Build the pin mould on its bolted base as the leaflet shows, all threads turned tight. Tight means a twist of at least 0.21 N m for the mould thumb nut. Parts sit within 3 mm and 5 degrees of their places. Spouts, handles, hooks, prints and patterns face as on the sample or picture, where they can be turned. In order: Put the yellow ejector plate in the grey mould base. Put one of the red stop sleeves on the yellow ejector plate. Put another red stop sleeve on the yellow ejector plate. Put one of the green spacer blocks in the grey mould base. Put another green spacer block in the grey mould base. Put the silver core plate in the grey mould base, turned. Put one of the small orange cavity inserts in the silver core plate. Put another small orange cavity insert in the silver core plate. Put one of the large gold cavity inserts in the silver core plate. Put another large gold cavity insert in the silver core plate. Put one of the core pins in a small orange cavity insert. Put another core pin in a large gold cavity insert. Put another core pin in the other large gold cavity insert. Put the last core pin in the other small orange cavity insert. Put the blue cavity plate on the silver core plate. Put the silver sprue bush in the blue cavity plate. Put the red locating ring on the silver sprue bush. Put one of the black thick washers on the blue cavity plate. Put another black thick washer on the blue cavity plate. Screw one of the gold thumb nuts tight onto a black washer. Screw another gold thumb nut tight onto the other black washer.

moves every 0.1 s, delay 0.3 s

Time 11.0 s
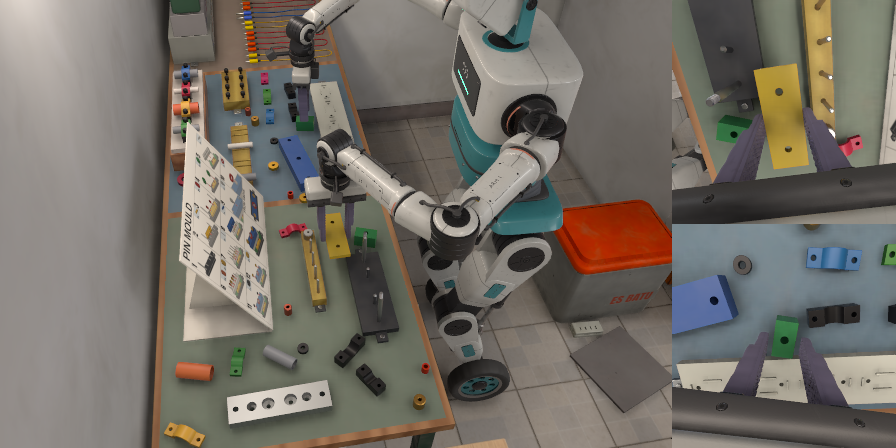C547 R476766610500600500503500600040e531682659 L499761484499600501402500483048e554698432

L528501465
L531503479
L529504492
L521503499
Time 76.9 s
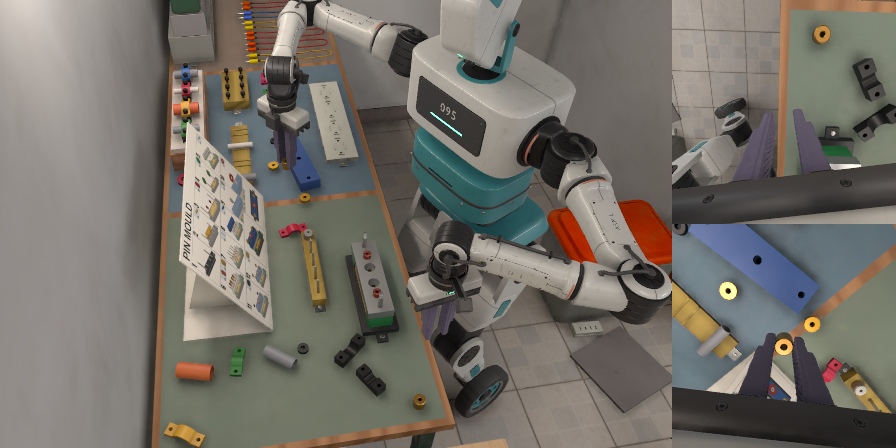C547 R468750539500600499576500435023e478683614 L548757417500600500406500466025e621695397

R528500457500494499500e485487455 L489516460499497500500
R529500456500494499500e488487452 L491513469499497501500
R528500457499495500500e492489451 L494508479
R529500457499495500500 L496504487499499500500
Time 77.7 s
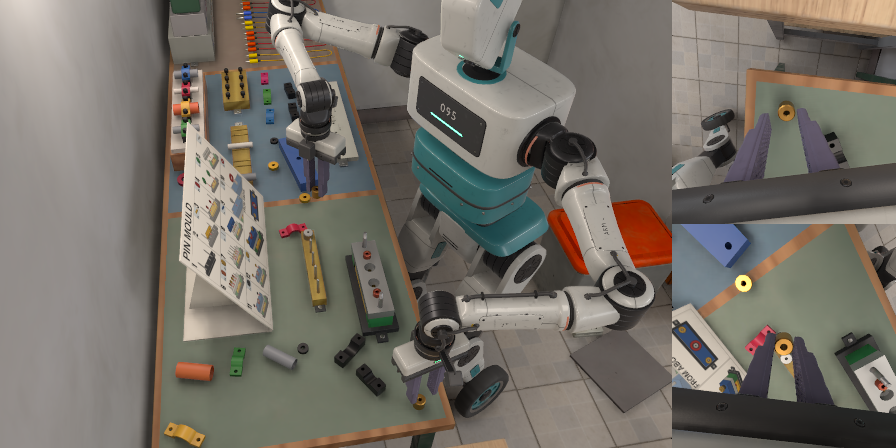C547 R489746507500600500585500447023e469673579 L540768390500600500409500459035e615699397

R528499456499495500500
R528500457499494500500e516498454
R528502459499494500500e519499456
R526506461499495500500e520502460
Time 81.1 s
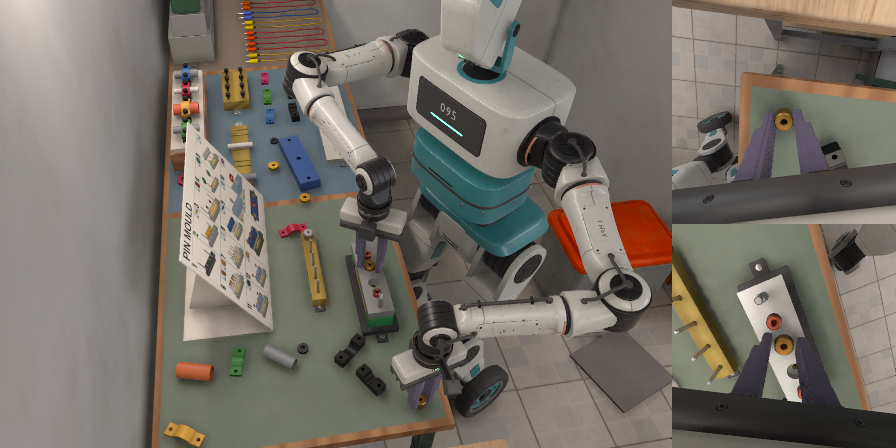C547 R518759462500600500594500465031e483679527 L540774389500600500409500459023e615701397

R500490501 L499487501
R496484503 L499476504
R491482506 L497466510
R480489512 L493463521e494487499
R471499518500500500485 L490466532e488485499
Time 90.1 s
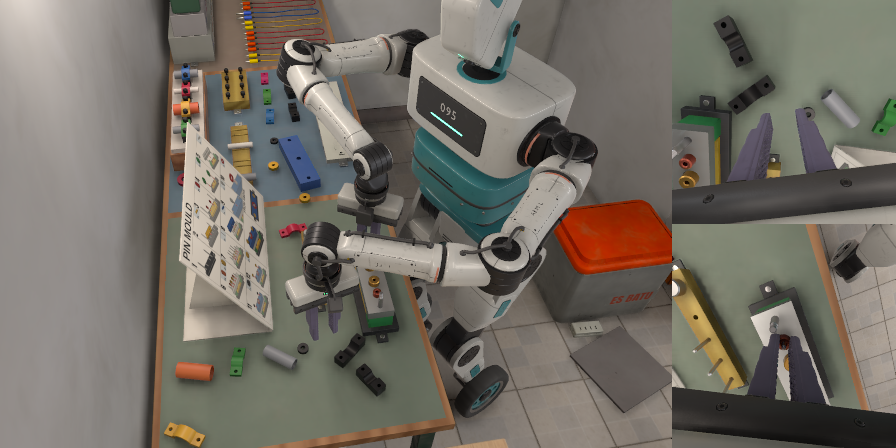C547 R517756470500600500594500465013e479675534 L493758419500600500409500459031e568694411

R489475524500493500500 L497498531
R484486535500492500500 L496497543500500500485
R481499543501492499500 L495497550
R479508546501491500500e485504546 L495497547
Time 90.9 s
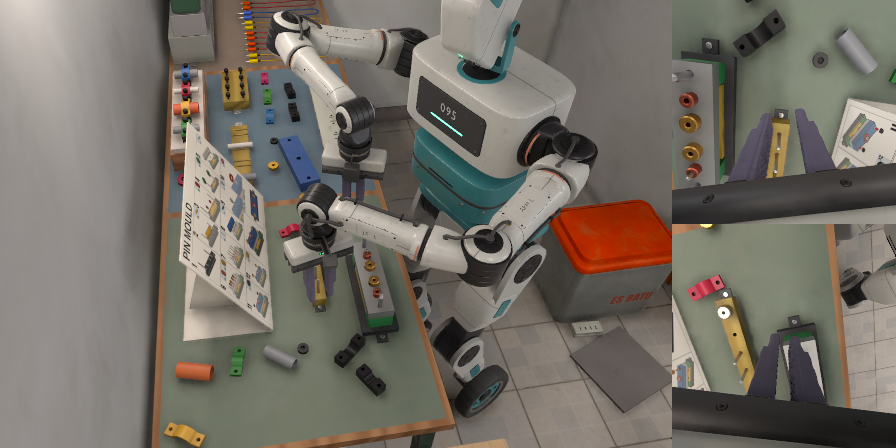C547 R507744491500600499599500483013e471670557 L490757444500600500409499459021e561695417

R479511546501491500540e502514554
R480511546501491500532e507514555 L500500501
R479511546501491500500e513513554
R479511546501491500500
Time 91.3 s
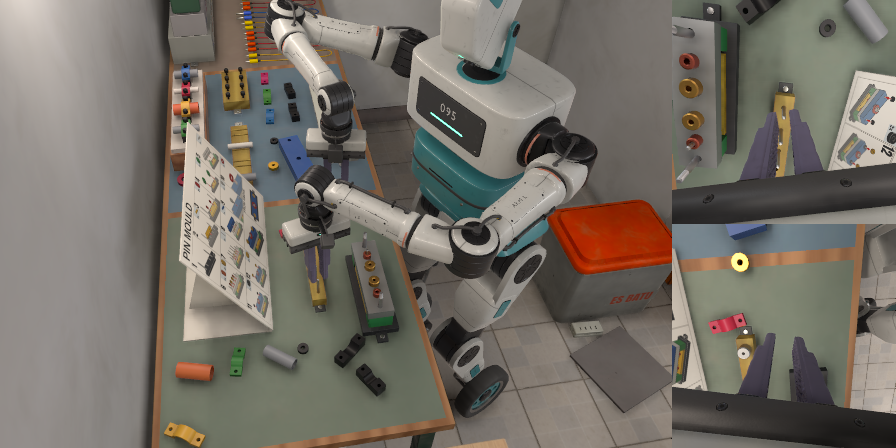C547 R498748511500600499600500497034e469675581 L489756453500600500409500458016e557695420

R479511546500491501500
R479511546500491501500
R479511546501491500500
R480511546501491500500
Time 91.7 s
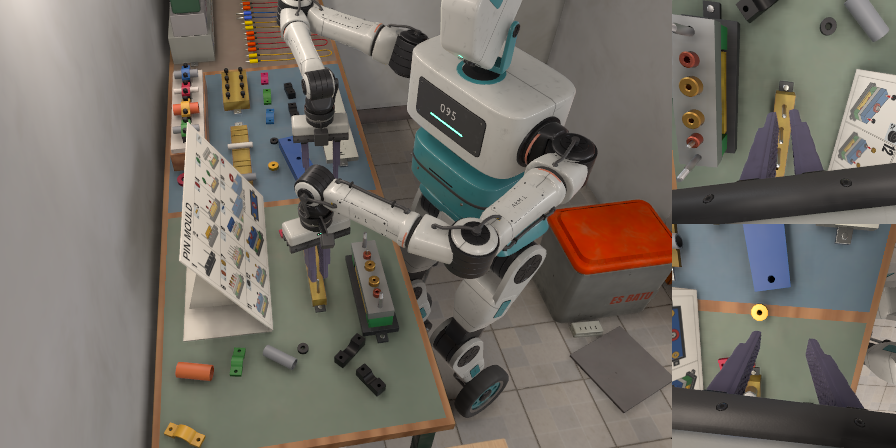C547 R489753532501600500599499511066e474682606 L489756453500600500409500459016e557695420

R480512544501491500500
R482514538501492501500
R486515530501494501500
R492514519501495500500
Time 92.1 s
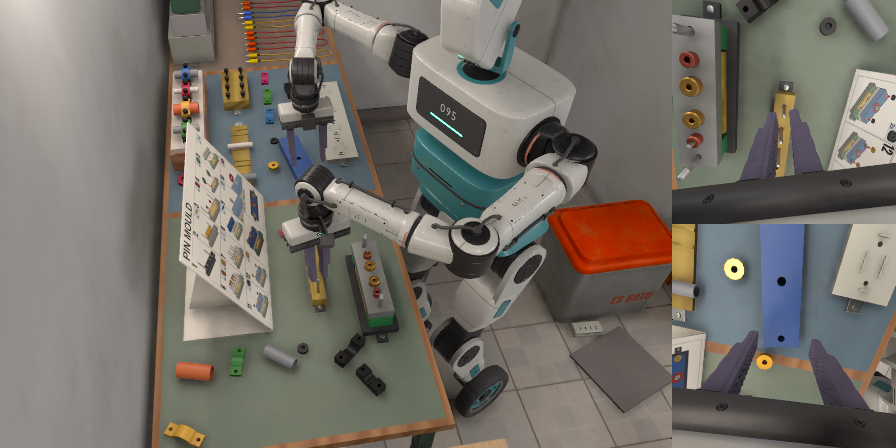C547 R480758553501600499597500525066e488690628 L489756453500600500409500459016e557695420

R496512509501497500500
R498508503
R500503501500499500500
R500500500
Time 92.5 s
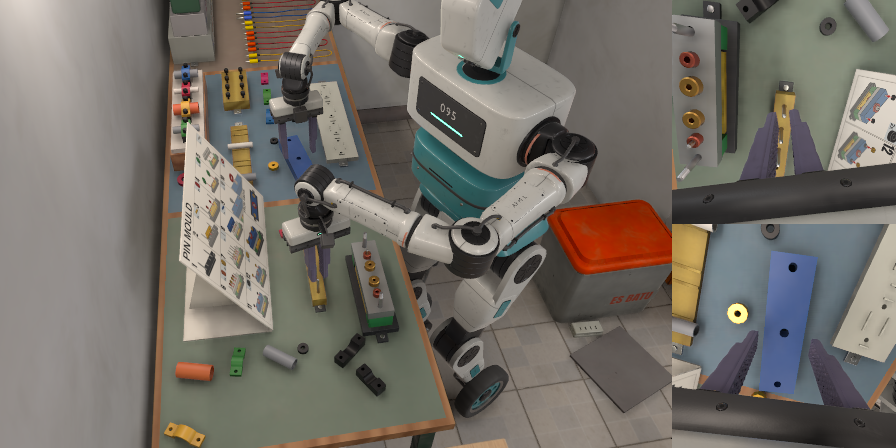C547 R474765566501600500594500535066e499694637 L489756453500600500409500459016e557695420

hold
hold
L500503500
L500506501
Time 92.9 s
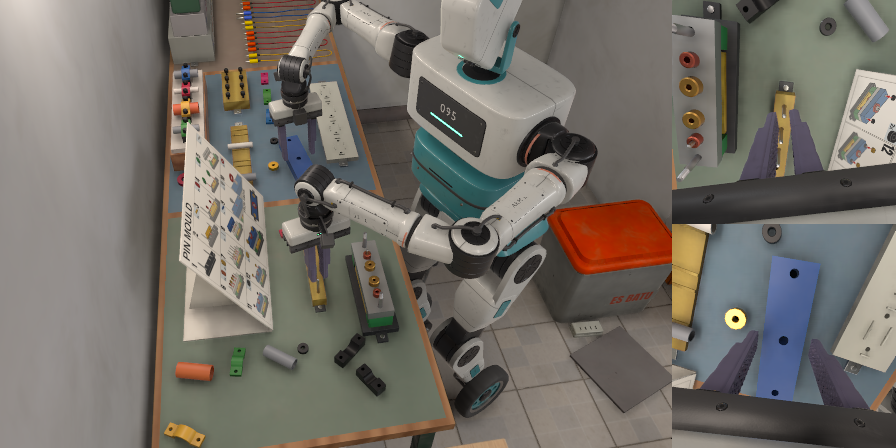C547 R473767567500600500593500536066e500694637 L489756453500600500409500459016e557695420

L500510501
L500512501
L500510500
L500507500
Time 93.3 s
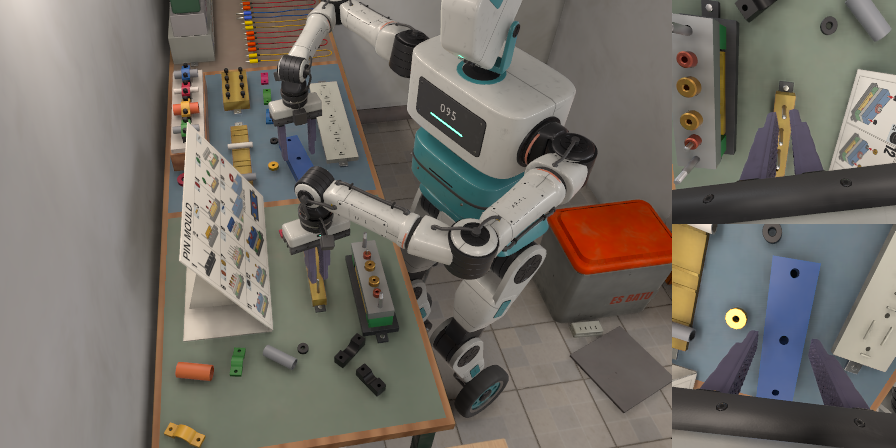C547 R473767567500600500593500536066e499694637 L489758454500600500409500459016e557695420

hold
hold
L500500500500500500484
hold
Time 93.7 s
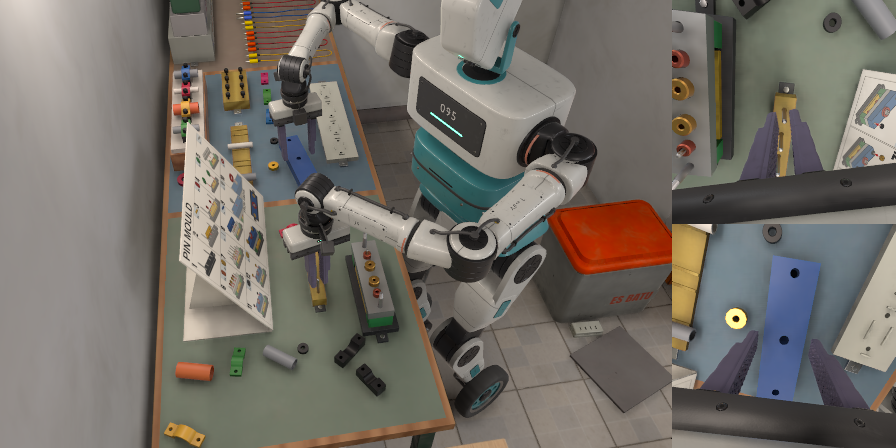C547 R473767567500600500593500536066e499694637 L489762454500600500409500459016e557698421

hold
hold
hold
hold
L500499500
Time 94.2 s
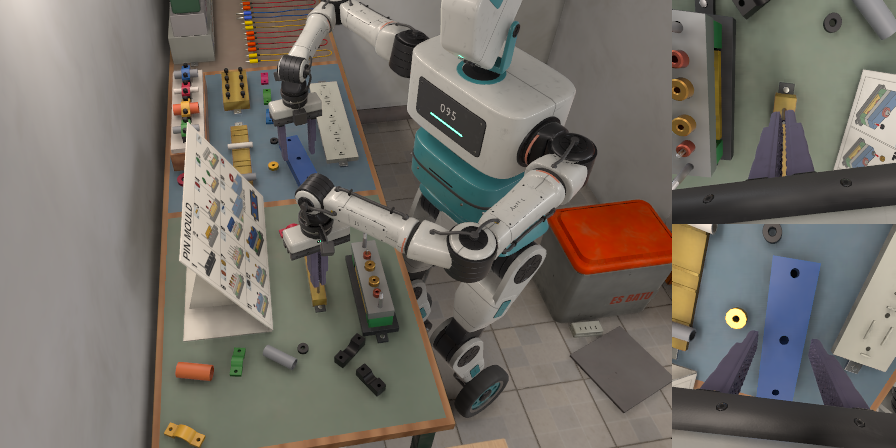C547 R473767567500600500593500536066e499694637 L489762454500600500409500459005e557698420

L500493500
L500485500
L501474500e500483499
L505464499
L518460498
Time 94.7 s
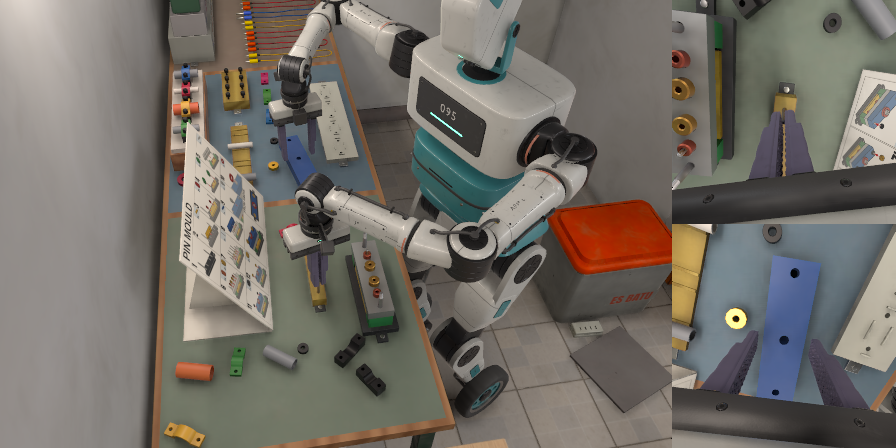C547 R473767567500600500593500536066e499694637 L489760454500600500409500459005e557696420

L532464498500500499500
L543478497
L548491497
L545498497
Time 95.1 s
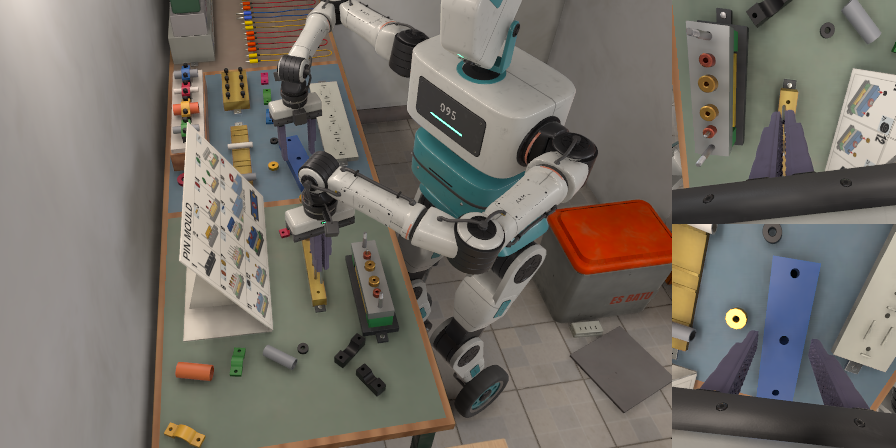C547 R473767567500600500593500536066e499694637 L495744453499600500409499459005e562688416

L537501497
L525502498
L515501499
L507501500e506496497
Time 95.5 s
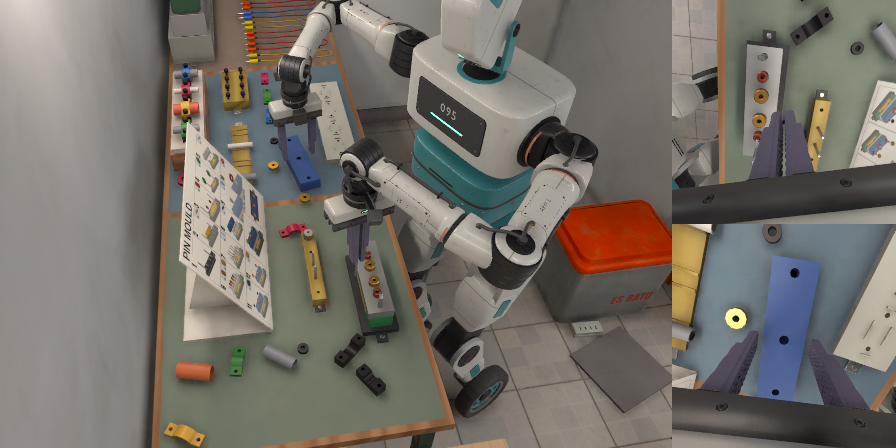C547 R473767567500600500593500536066e499694637 L512740452499600500409499459005e572688408

Le502497499
L500500500
hold
hold
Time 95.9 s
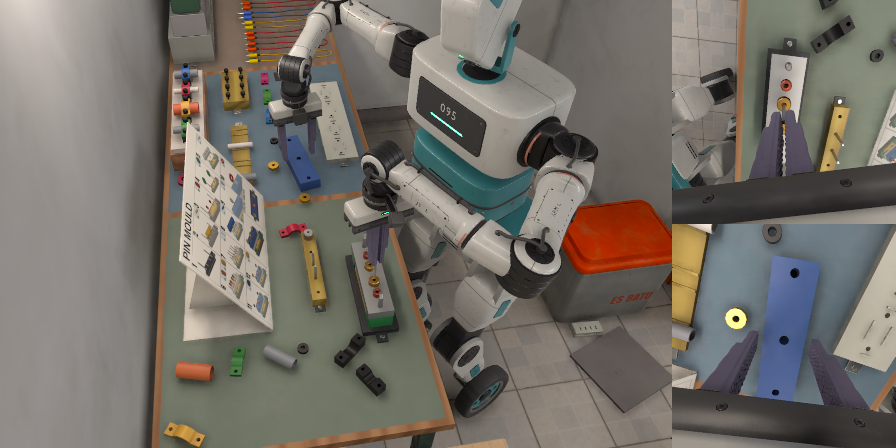C547 R473767567500600500593500536066e499694637 L520740452500600500409500459005e577688405

L499503500
L499506500
L500509500
L500512501
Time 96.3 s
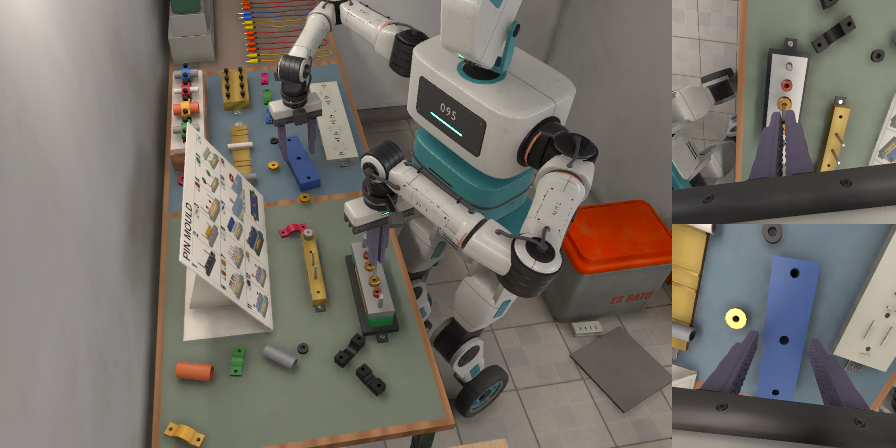C547 R473767567500600500593500536066e499694637 L520741452500600500409500459005e577688405

L500518501500500501500
L500523500
L500524499
L500521500
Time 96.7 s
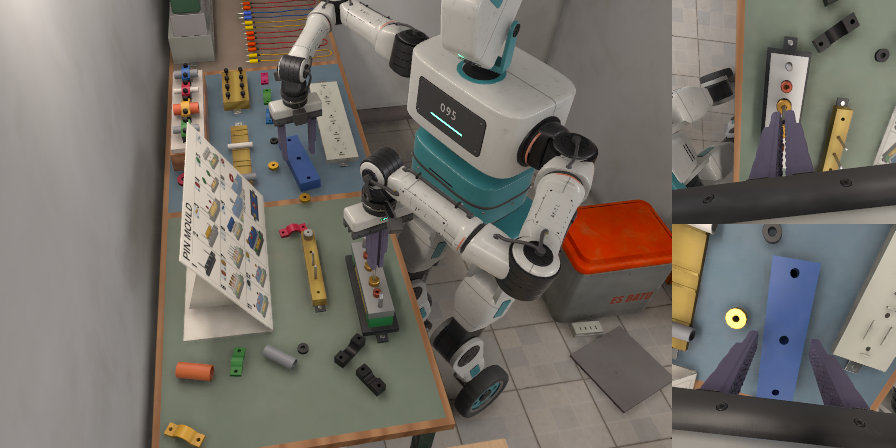C547 R473767567500600500593500536066e499694637 L520747452500600500409500459005e578692405

L500515500
L500509500
hold
hold
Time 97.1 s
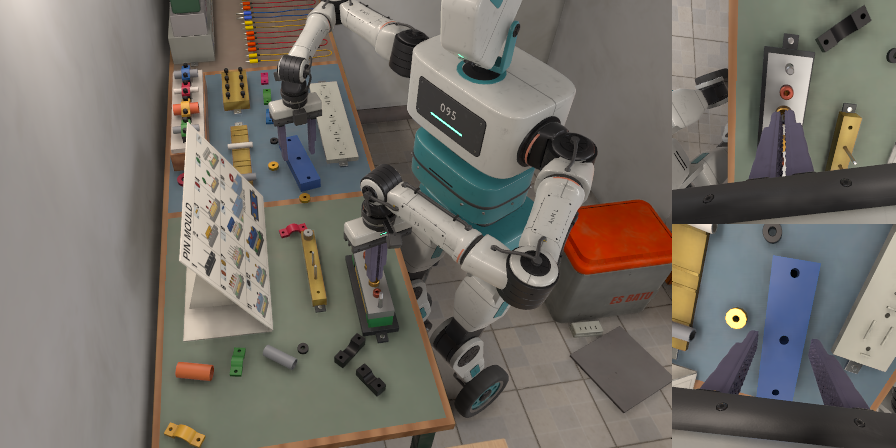C547 R473767567500600500593500536066e499694637 L520755452500600500409500459005e578696405

L500501500500500500510
L500501500500500500508
hold
hold
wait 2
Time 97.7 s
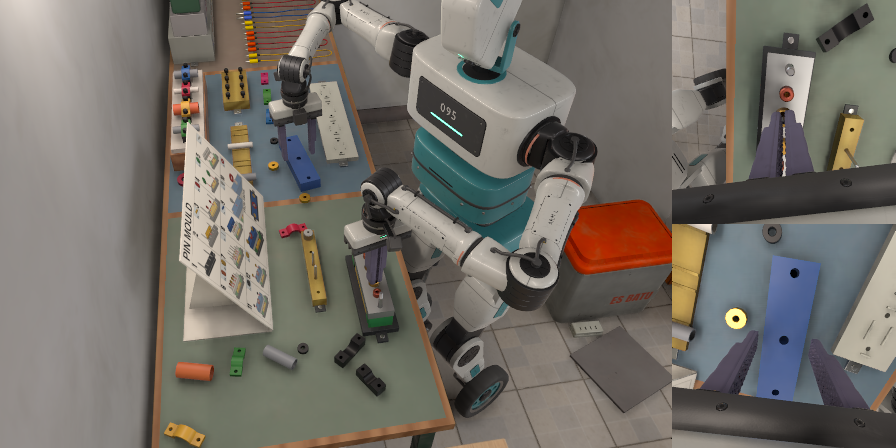C547 R473767567500600500593500536066e499694637 L520756452499600500409499459005e579697405

L500499500
L500494500
L499488501
L493484503
L485484505
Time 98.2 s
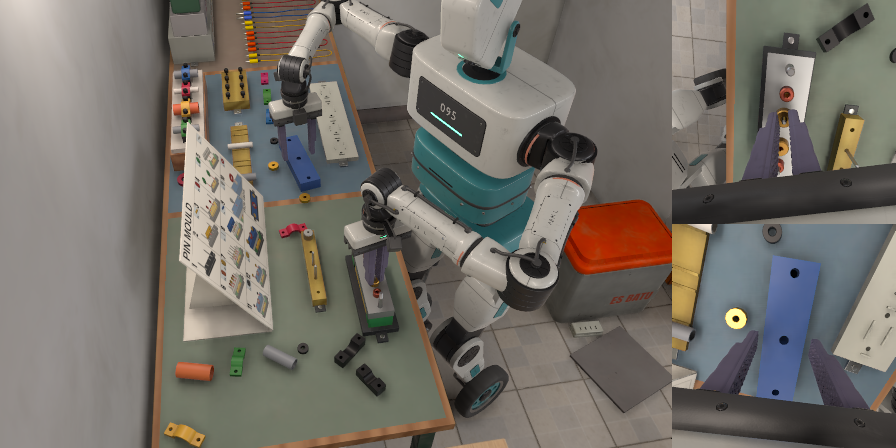C547 R473767567500600500593500536066e499694637 L520756452500600500409500459013e579697405

L474493509
L463504513500500499503
L456510516e465499525
L455512516
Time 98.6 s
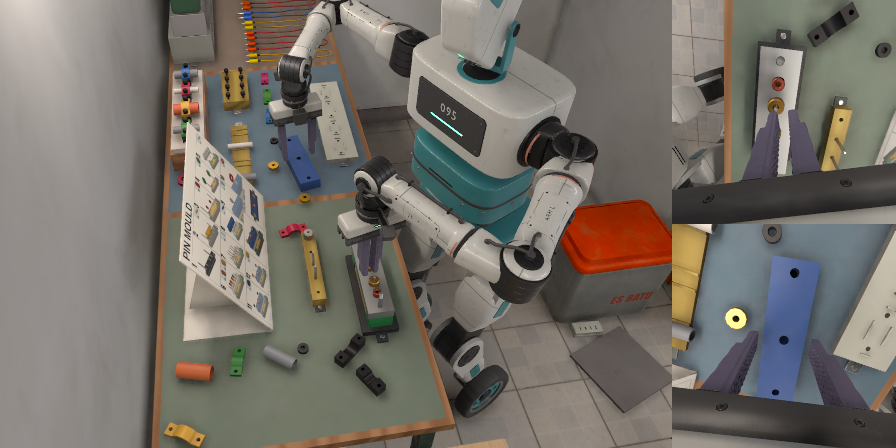C547 R473767567500600500593500536066e499694637 L515750453499600500409500459013e575694406

L460510514
L468509511
L478506508
L487503505
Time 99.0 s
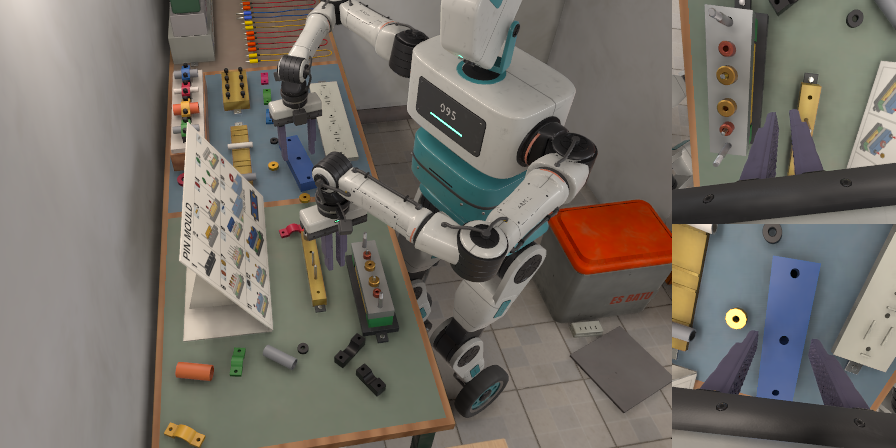C547 R473767567500600500593500536066e499694637 L496754460501600500409501459016e560694417

L494501502
L498501500
L499501499500500501500
L500500500
